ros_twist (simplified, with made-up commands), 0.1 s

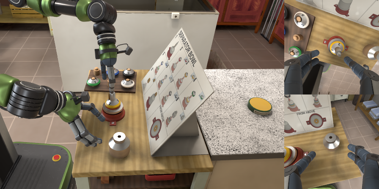R 506 -217 94, 68 1 -73, 1 -100 0, 81, tips 0 -50 145, 12 49 146, -12 49 146. L 512 -24 137, 0 0 -100, 33 -94 0, 63, tips 0 40 145, 12 -39 147, -12 -40 146. Base. Camera 647 -744 651, -2 79 -61, 100 5 4

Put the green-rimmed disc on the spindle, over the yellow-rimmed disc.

right_twist: {linear: {x: 0.000, y: 0.000, z: 0.000}, angular: {x: 0.00, y: 0.00, z: 0.00}}
right_gripper: {position: 0.081}
right_thumb: {thumb_x: 0.000, thumb_y: 0.000, thumb_z: 0.000}
right_index: {index_x: 0.000, index_y: 0.000, index_z: 0.000}
right_middle: {middle_x: 0.000, middle_y: 0.000, middle_z: 0.000}
left_twist: {linear: {x: -0.114, y: 0.178, z: -0.046}, angular: {x: 0.00, y: -0.01, z: -0.63}}
left_gripper: {position: 0.064}
left_thumb: {thumb_x: 0.000, thumb_y: 0.000, thumb_z: 0.000}
left_index: {index_x: 0.000, index_y: 0.000, index_z: 0.000}
left_middle: {middle_x: 0.000, middle_y: 0.000, middle_z: 0.000}
cmd_vel: {linear: {x: 0.000, y: 0.000}, angular: {z: 0.00}}
